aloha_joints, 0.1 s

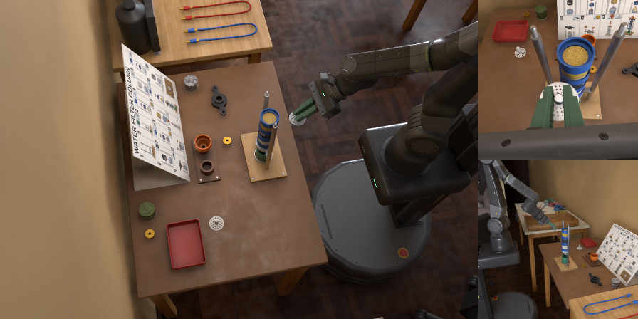R joints 28 7 118 63 27 96, 419 -124 304, 73 7 -68, 9 -100 0, 11. Torso joints 458. Base. Camera 768 539 1499, -11 -42 -90, -98 19 3
[0.490, 0.130, 2.053, 1.097, 0.469, 1.677, 0.10, 0.458, 0.000, 0.000, 0.000]

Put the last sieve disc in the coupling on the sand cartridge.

[0.479, 0.139, 2.019, 1.038, 0.414, 1.798, 0.00, 0.458, 0.000, 0.000, 0.000]
